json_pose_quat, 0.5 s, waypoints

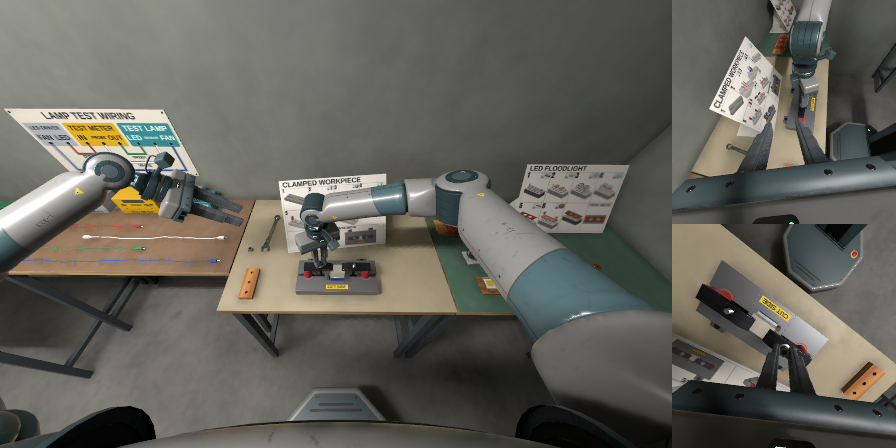R 556 56 119, 0 0 -100, -45 89 0, 16. L 568 275 346, 22 -67 -71, -95 -31 -1, 42. Base. Head 0 48. Camera 135 3 792, 67 0 -75, 0 -100 0
{"right": {"position": [0.556, 0.056, 0.119], "rotation": [0.001, -0.233, 0.973, 0.000], "gripper": 0.016}, "left": {"position": [0.568, 0.275, 0.346], "rotation": [0.223, 0.747, -0.544, 0.311], "gripper": 0.042}, "base": [0.000, 0.000, 0.000], "head": [-0.003, 0.838]}

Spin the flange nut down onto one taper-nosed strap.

{"right": {"position": [0.557, 0.056, 0.119], "rotation": [0.002, 0.053, 0.999, -0.001], "gripper": 0.000}}
